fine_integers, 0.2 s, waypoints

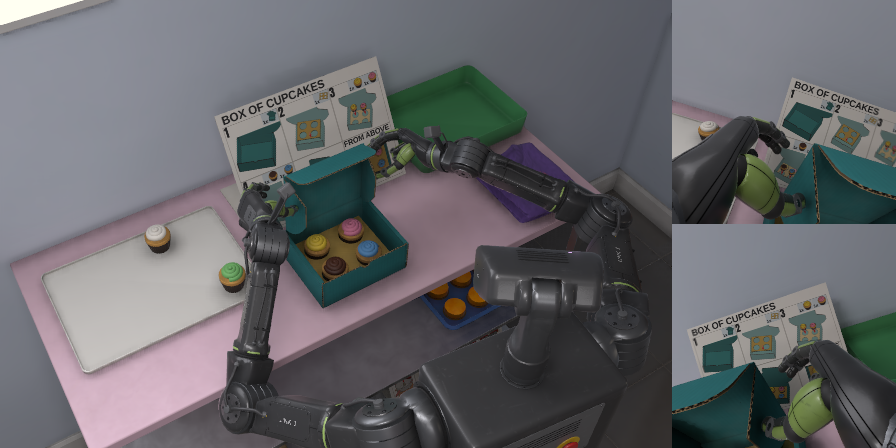R 666 -68 205, 29 77 -56, 95 -30 8, 60, tips 16 7 124, 24 82 125, 6 83 125, -10 40 66, -22 39 60. L 640 173 210, 48 -67 -56, -84 -53 -9, 61, tips 15 -7 124, 24 -83 125, 7 -82 125, -10 -40 67, -21 -39 60. Base. Camera -489 535 1422, 62 -27 -74, -41 -91 -1
66559,-6763,20514,-19101,-14697,-10872,6038,1558,706,12414,2352,8212,12539,608,8277,12517,-1010,4029,6623,-2171,3866,5971,63965,17299,20998,21443,-12523,11952,6053,1506,-688,12403,2389,-8254,12522,653,-8230,12509,-986,-4019,6662,-2145,-3923,6001,0,0,0

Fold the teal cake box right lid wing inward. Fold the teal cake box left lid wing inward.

66823,-5680,20904,-17264,-17045,-9698,6217,1558,606,12414,2351,8223,12540,606,8265,12514,-1017,4030,6532,-2146,3863,5978,64332,16258,21199,19738,-15103,10914,6132,1684,-538,12369,2387,-8234,12600,656,-8217,12505,-1028,-4019,6625,-2106,-3930,6032,-12,-9,-2
